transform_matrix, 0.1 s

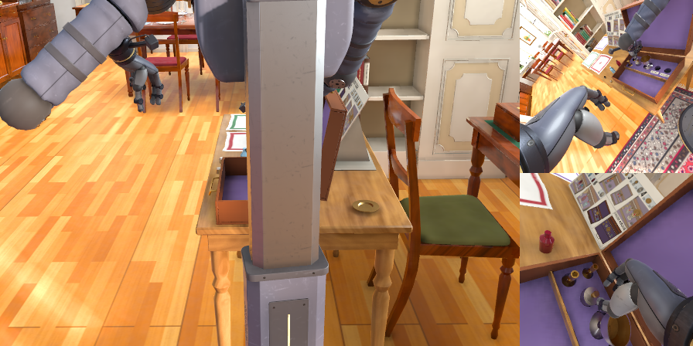R 566 -124 106, 0 0 -100, 47 -88 0, 14, tips 15 26 124, 15 68 125, 6 43 74, -10 40 66, -21 39 59. L 331 268 377, 0 0 -100, -86 51 0, 52, tips 15 -13 125, 23 -81 126, 6 -80 125, -10 -40 66, -22 -39 59. Base. Camera -1038 172 742, 91 -13 -39, -14 -99 -2
right matrix: 0.884 0.468 0.000 0.566 0.468 -0.884 -0.004 -0.124 -0.002 0.004 -1.000 0.106; gripper: 0.014; thumb: 0.015 0.026 0.124; index: 0.015 0.068 0.125; middle: 0.006 0.043 0.074; ring: -0.010 0.040 0.066; little: -0.021 0.039 0.059
left matrix: -0.510 -0.860 -0.004 0.331 -0.860 0.510 0.000 0.268 0.002 0.003 -1.000 0.377; gripper: 0.052; thumb: 0.015 -0.013 0.125; index: 0.023 -0.081 0.126; middle: 0.006 -0.080 0.125; ring: -0.010 -0.040 0.066; little: -0.022 -0.039 0.059
base: 0.000 0.000 0.000

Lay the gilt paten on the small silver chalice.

right matrix: 0.884 0.467 -0.003 0.564 0.467 -0.884 -0.003 -0.109 -0.004 0.002 -1.000 0.135; index: 0.015 0.067 0.125; middle: 0.006 0.044 0.074; little: -0.021 0.039 0.060
left matrix: -0.510 -0.860 -0.003 0.331 -0.860 0.510 0.000 0.268 0.002 0.003 -1.000 0.377; thumb: 0.015 -0.014 0.125; middle: 0.006 -0.081 0.125; little: -0.021 -0.039 0.059
